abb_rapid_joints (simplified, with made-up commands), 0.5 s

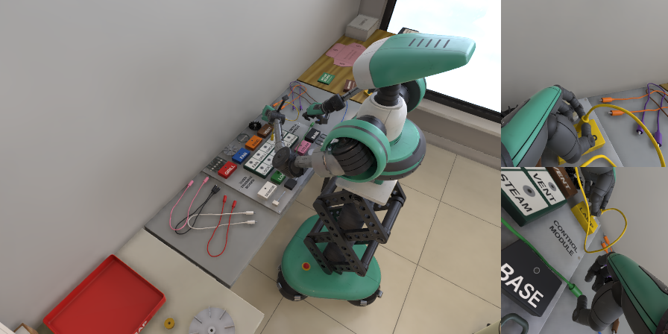R joints 38 81 -76 133 10 -63 67, 358 -298 850, 3 -29 -96, 100 10 1, 14, tips 17 27 106, 17 67 108, 6 44 74, -10 40 66, -21 39 59. L joints 50 -1 -69 61 30 -27 75, 538 -226 869, -5 -73 -68, -100 8 -1, 2, tips 19 -35 106, 19 -58 107, 7 -45 63, -10 -43 56, -22 -42 51. Torso joints 317. Base. Camera -98 951 1942, 37 -55 -75, -83 -56 0
T_ROB_R: MoveAbsJ [37.6,81.1,-75.6,133.3,9.6,-62.8,66.8], v10, fine, tool0;
T_ROB_R: g_MoveTo 13.6;
T_ROB_R: Set_thumb [17.2,26.9,106.1];
T_ROB_R: Set_index [17.4,67.4,107.9];
T_ROB_R: Set_middle [5.9,43.6,74.2];
T_ROB_R: Set_ring [-9.6,40.1,65.5];
T_ROB_R: Set_little [-21.3,38.9,59.3];
T_ROB_L: MoveAbsJ [49.7,-0.5,-69.0,60.6,30.3,-27.1,75.3], v10, fine, tool0;
T_ROB_L: g_MoveTo 1.6;
T_ROB_L: Set_thumb [19.1,-34.9,106.0];
T_ROB_L: Set_index [18.6,-58.1,107.2];
T_ROB_L: Set_middle [6.7,-45.0,62.6];
T_ROB_L: Set_ring [-9.8,-42.8,56.1];
T_ROB_L: Set_little [-21.8,-41.7,50.9];
Set_torso [317.0];
Set_base [0.0,0.0,0.0];

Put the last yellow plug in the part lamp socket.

T_ROB_R: MoveAbsJ [37.7,81.0,-75.6,133.3,9.7,-62.8,66.7], v10, fine, tool0;
T_ROB_R: g_MoveTo 13.8;
T_ROB_R: Set_thumb [17.1,26.8,106.1];
T_ROB_R: Set_index [16.6,67.5,107.2];
T_ROB_R: Set_middle [5.7,43.9,74.0];
T_ROB_R: Set_ring [-9.6,40.1,65.7];
T_ROB_R: Set_little [-21.1,38.9,59.3];
T_ROB_L: MoveAbsJ [49.5,0.6,-69.2,61.6,30.5,-27.1,75.3], v20, fine, tool0;
T_ROB_L: g_MoveTo 0.2;
T_ROB_L: Set_thumb [18.9,-43.7,102.4];
T_ROB_L: Set_index [20.3,-47.3,100.6];
T_ROB_L: Set_middle [6.7,-45.1,62.5];
T_ROB_L: Set_ring [-9.9,-43.0,56.1];
T_ROB_L: Set_little [-21.5,-41.7,50.8];
Set_base [0.1,0.2,0.0];
